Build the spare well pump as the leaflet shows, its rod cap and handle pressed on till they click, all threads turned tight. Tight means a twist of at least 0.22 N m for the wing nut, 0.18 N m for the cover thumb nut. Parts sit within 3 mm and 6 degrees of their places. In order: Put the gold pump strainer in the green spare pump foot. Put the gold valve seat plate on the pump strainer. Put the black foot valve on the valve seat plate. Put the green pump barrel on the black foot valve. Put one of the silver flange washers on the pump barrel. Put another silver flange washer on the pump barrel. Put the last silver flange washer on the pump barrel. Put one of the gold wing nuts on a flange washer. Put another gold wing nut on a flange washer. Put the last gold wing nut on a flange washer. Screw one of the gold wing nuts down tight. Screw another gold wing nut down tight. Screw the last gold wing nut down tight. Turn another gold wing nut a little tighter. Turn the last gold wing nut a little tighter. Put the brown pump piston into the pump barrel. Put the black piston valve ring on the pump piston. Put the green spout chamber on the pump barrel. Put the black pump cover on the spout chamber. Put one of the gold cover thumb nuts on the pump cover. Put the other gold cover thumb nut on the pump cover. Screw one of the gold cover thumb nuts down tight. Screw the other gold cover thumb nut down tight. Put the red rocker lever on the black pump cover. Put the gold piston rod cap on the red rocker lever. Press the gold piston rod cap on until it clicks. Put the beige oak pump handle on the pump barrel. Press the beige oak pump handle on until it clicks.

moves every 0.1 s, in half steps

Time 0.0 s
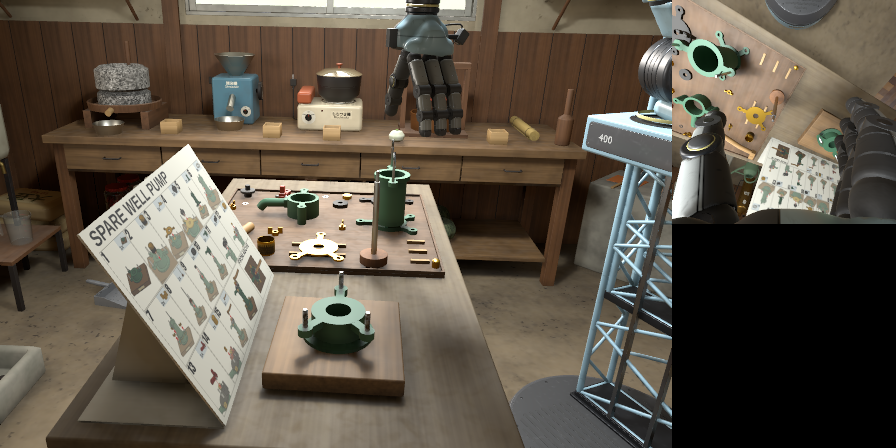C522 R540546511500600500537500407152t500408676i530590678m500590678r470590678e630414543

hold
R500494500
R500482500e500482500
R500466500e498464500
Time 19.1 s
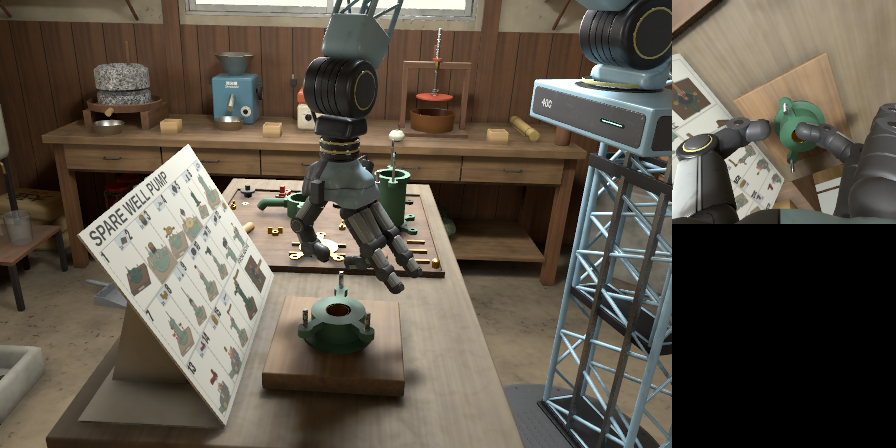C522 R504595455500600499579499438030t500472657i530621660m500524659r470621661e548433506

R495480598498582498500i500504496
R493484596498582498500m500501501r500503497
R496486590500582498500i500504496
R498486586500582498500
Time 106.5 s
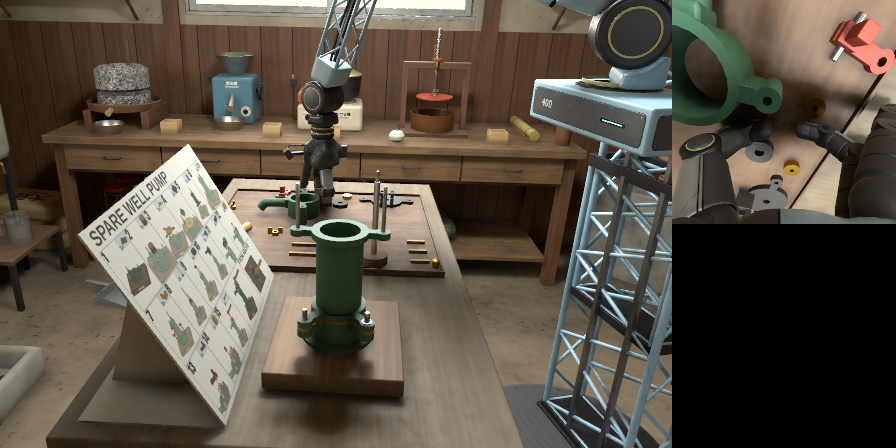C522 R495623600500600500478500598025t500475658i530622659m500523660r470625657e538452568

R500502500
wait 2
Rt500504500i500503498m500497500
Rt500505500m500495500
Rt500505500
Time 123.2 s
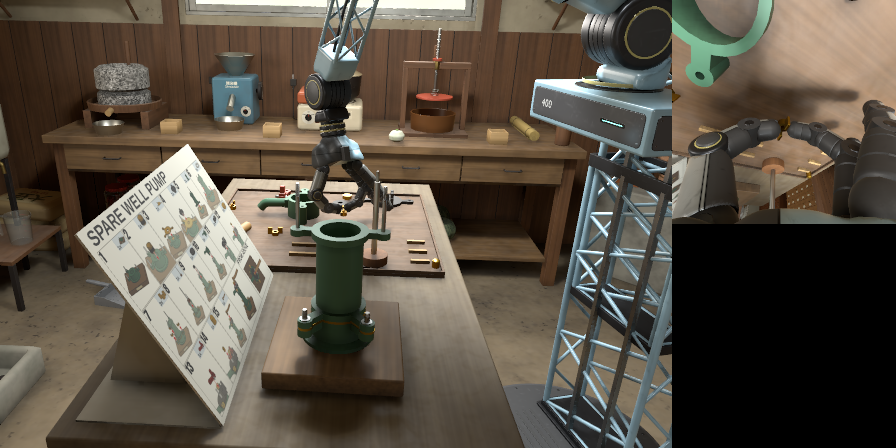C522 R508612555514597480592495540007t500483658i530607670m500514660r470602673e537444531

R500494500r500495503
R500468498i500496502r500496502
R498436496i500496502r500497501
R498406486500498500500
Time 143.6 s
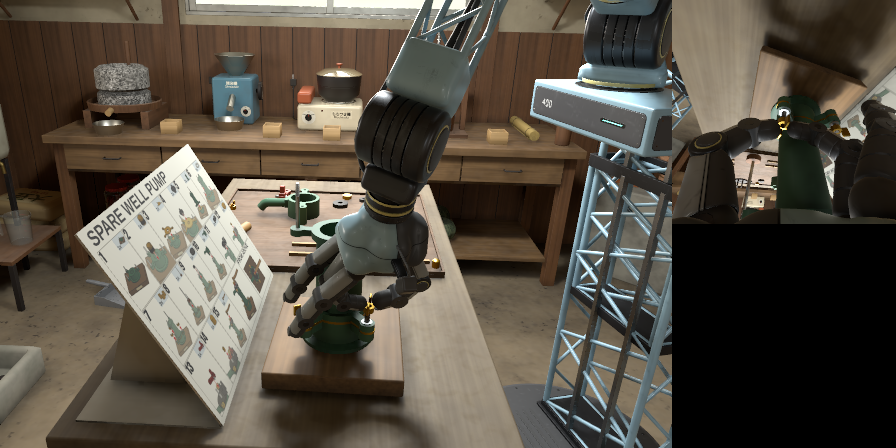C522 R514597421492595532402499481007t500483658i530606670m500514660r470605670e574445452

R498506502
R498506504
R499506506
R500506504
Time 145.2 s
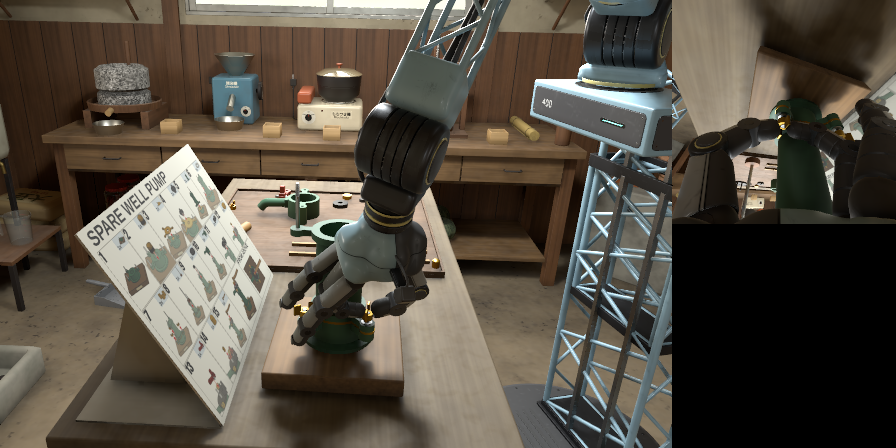C522 R514600421492595532402498481008t500483658i530601673m500514660r470610668e573447451

Rt500498500m500502500r500499501
Rt500498500m500502500r500499500
Rt500495500i500502499m500506500
Ri500512492r500506496
Ri500516490r500507495
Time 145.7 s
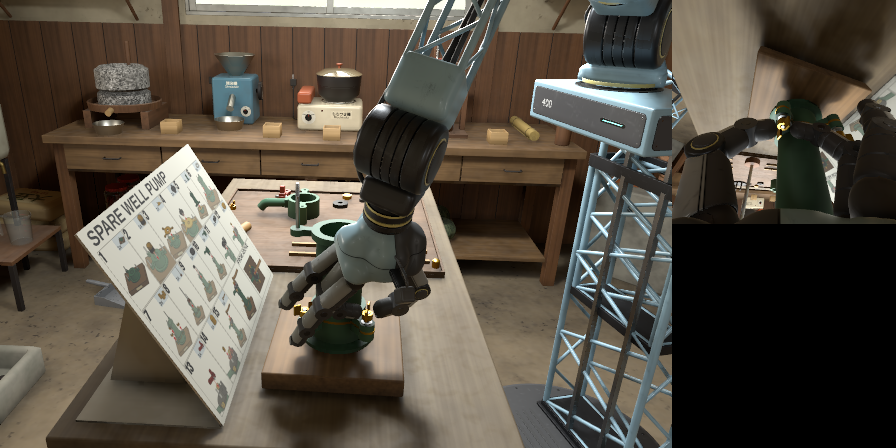C522 R514601421492595532402498480017t500479658i530605671m500519660r470612667e573447451

Ri500516489r500513490
Ri500512491r500509493
Ri500507494r500506495
Ri500504496
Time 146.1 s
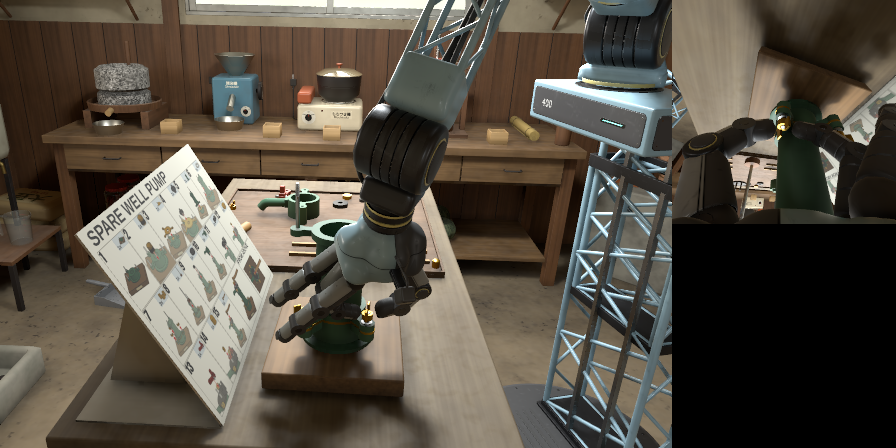C522 R514601421492595532402499480020t500477658i530622659m500520660r470624658e573447451

Ri500502498
hold
Ri500501499
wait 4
R500500502
hold
hold
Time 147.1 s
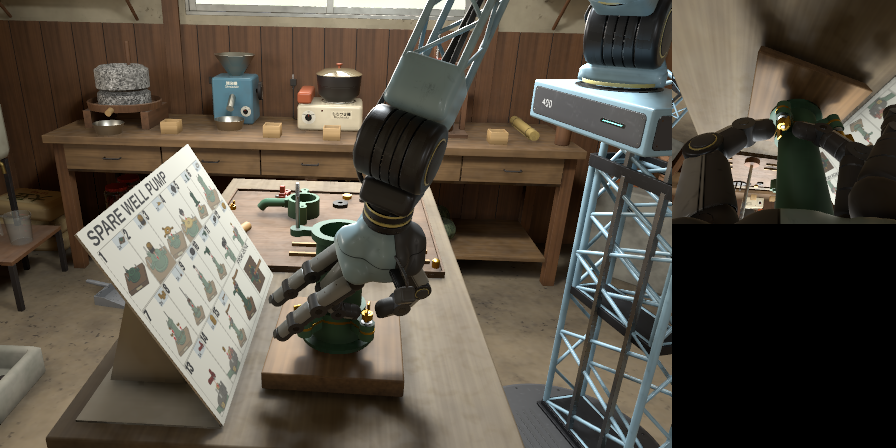C522 R514601422492595532402499480020t500477658i530624657m500520660r470624657e573447451

hold
R506472481t500501499m500498499
R511444457t500504498i500498502m500494497r500498502
R506424430500498500500t500501499i500501500m500498499r500501500
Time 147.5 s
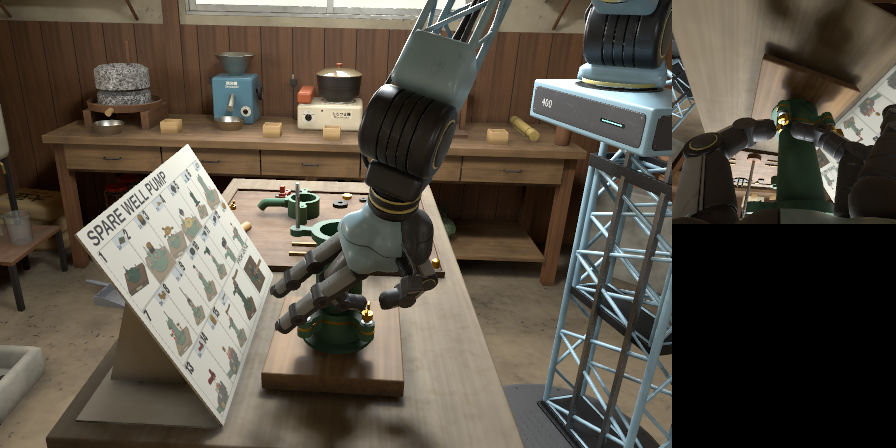C522 R516593415492595531402499480015t500479657i530624658m500517659r470624658e575444451

R490420416t500503498i500497503m500496498r500497502
R454416424500498500500t500500501i500501499m500502502r500501499e494506501
R424416447t500500501r500502498e477514511
R397420482498498500500
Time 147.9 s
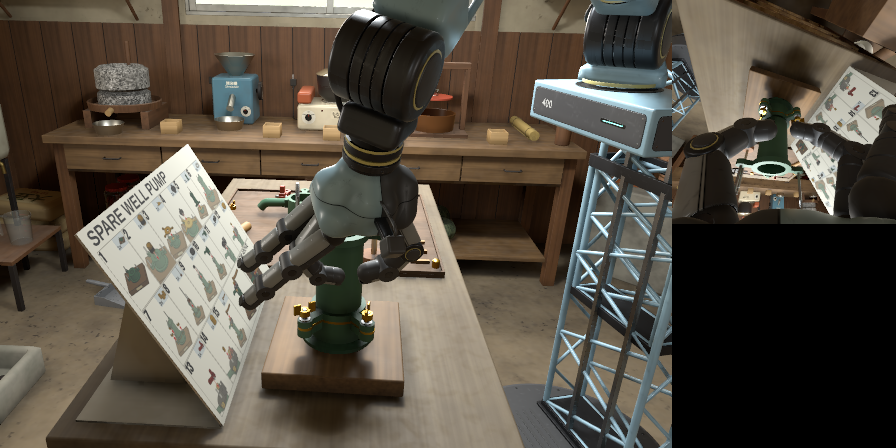C522 R504574401492595531402499478015t500479658i530624657m500518660r470622660e575445451

R386428511498496500500m500501500
R385430537
R395432556498496502500
R408438578
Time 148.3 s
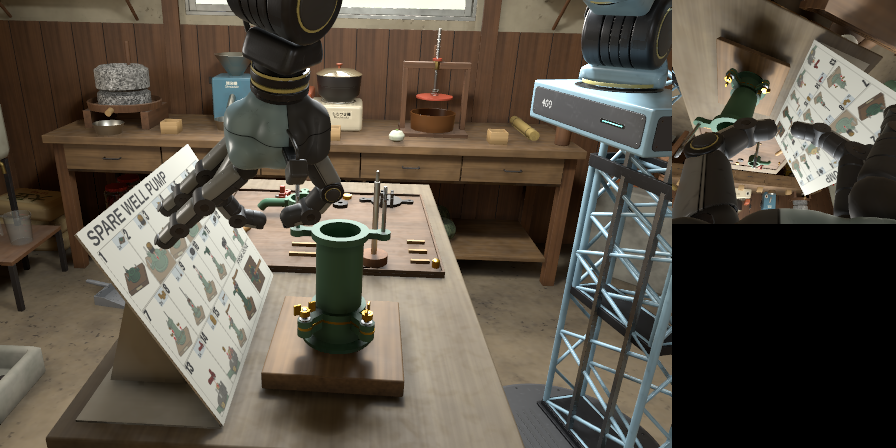C522 R481559410491595529403498476016t500479658i530625657m500519660r470622659e566446459

R424446600500496502500
R436458615500496500500
R451470625498496500500
R461480630498496502500
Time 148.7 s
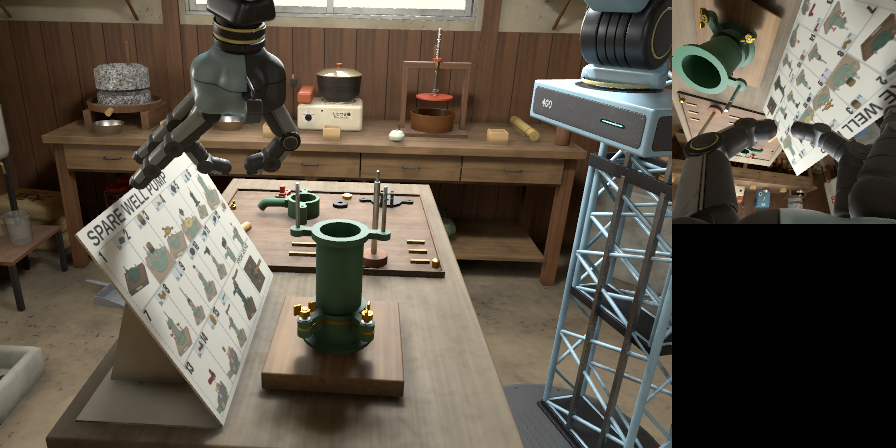C522 R468551436490595528404498473016t500479658i530625657m500519660r470622659e561437473

R469484631
R473486632500496500500
R472488634
R472488636498496500500
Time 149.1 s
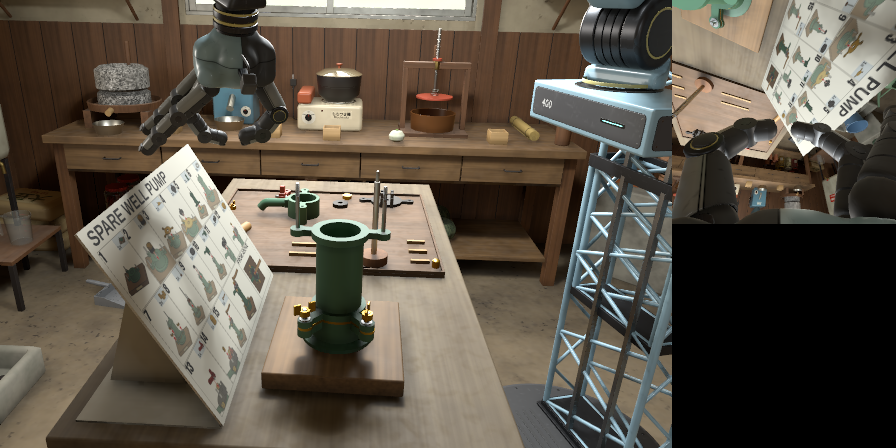C522 R462549465489596527405497470016t500479658i530625657m500519660r470622659e561428487

R472488636498496500500
R472488636500496500500e492476574
R471488633500496500500
R471488633
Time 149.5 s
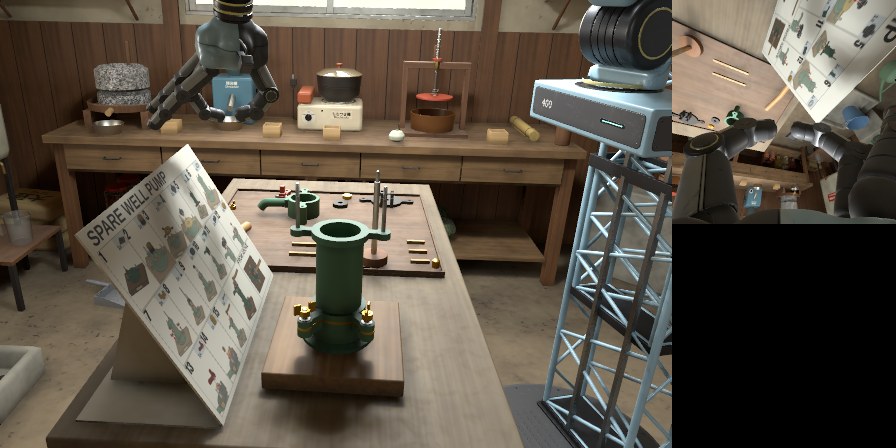C522 R456546495488596526406497467016t500479658i530625657m500519660r470622659e560422503

R472488634498498500500
R472488634498496500500
R472488636498496500500
R472488636500496500500
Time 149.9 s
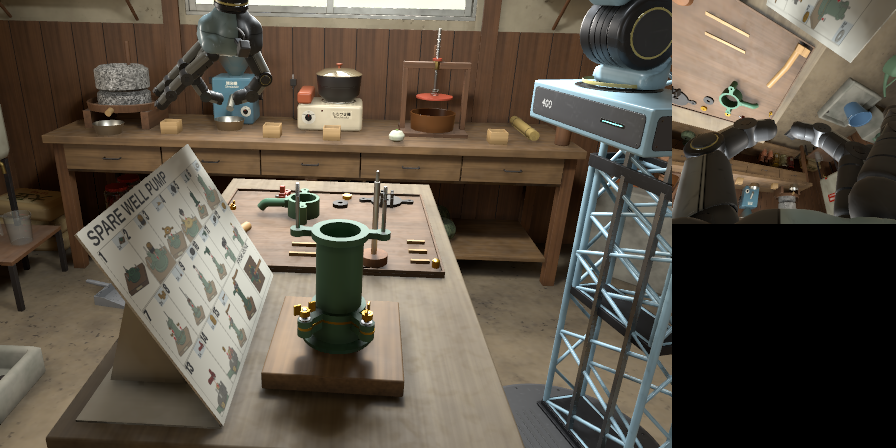C522 R450543524487596524407496464016t500479658i530625657m500519660r470622659e558420518

R472488634500496500500
R472490634498496500500
R470490635498496502500
R472490636
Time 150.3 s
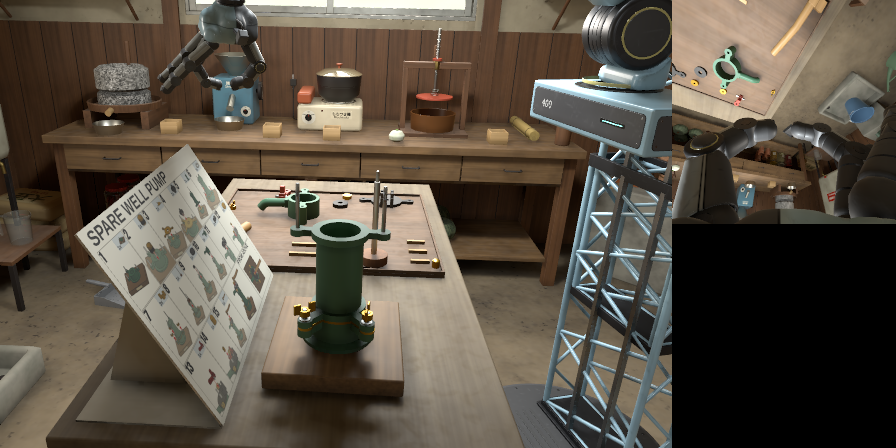C522 R444541554486596522408496461016t500479658i530625657m500519660r470622659e556421533

R472496634500496500500
R473520628500496500500
R474550618
R482586587500498502500
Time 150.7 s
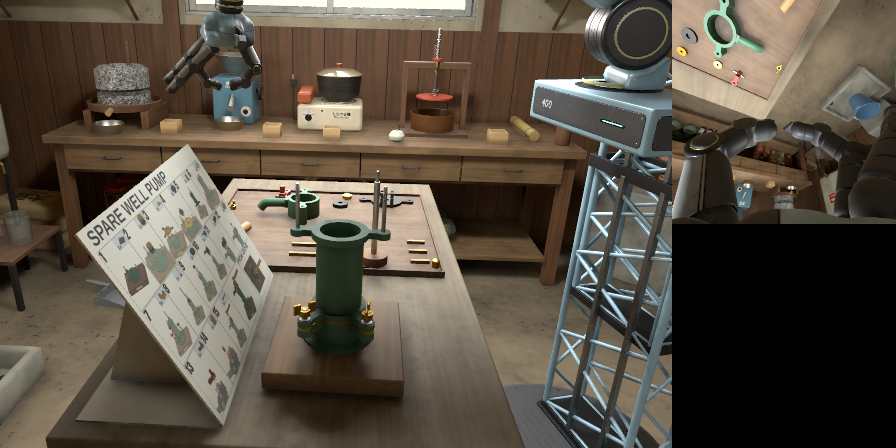C522 R439546578486597522409496460016t500479658i530625657m500519660r470622659e550428548

R490614553500496502500
R495630524500496502500
R499636506500496502500
R502638498
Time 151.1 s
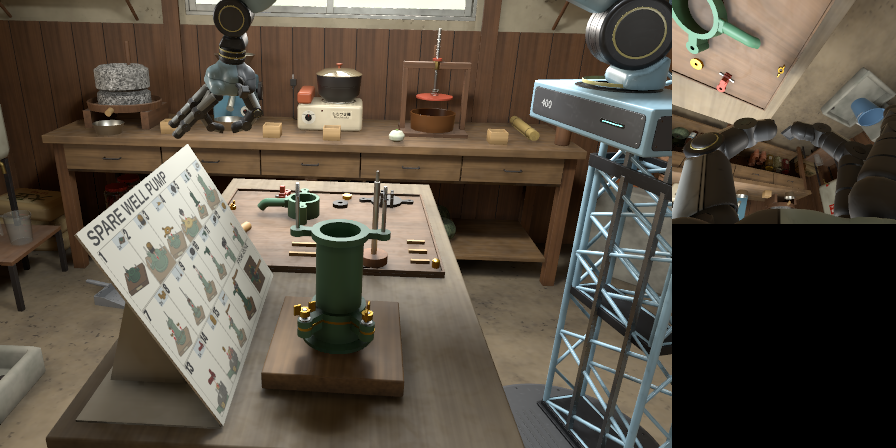C522 R437576586486597520410496457016t500479658i530625657m500519660r470622659e541441554

R503638494500496500500
R501636494
R500630496498498502500
R502604498
